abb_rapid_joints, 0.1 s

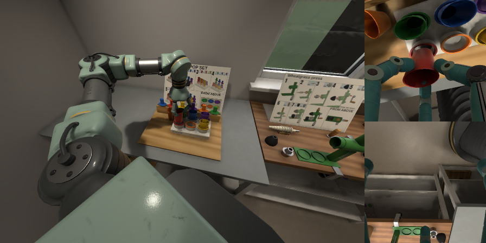R joints -1 126 -4 126 -83 78 97, 318 -411 257, 0 0 -100, 0 100 0, 142, tips 0 -82 147, 71 41 147, -71 41 147. L joints 97 68 -95 113 -123 110 -39, 425 371 165, 0 1 -100, 67 -75 0, 32, tips 0 22 146, 22 -13 146, -21 -12 146. Torso joints 358. Base. Head 41 47. Camera 84 52 592, 51 45 -74, 66 -75 0
T_ROB_R: MoveAbsJ [-1.2,126.3,-4.0,125.8,-83.4,77.7,96.7], vmax, fine, tool0;
T_ROB_R: g_MoveTo 142.1;
T_ROB_R: Set_thumb [0.0,-81.8,146.7];
T_ROB_R: Set_index [70.7,40.8,146.7];
T_ROB_R: Set_middle [-70.7,40.8,146.7];
T_ROB_L: MoveAbsJ [96.7,68.2,-94.5,113.0,-123.2,110.5,-39.3], vmax, fine, tool0;
T_ROB_L: g_MoveTo 31.8;
T_ROB_L: Set_thumb [0.0,22.2,146.4];
T_ROB_L: Set_index [21.5,-12.5,146.0];
T_ROB_L: Set_middle [-21.4,-12.1,146.3];
Set_torso [357.6];
Set_base [0.0,0.0,0.0];
Set_head [41.3,47.2];

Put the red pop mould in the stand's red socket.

T_ROB_L: MoveAbsJ [93.1,68.2,-94.8,113.4,-123.9,106.5,-37.8], vmax, fine, tool0;
T_ROB_L: g_MoveTo 16.8;
T_ROB_L: Set_thumb [0.0,17.4,145.0];
T_ROB_L: Set_index [14.0,-9.2,143.2];
T_ROB_L: Set_middle [-14.9,-8.6,143.9];
Set_base [-0.1,0.0,0.0];
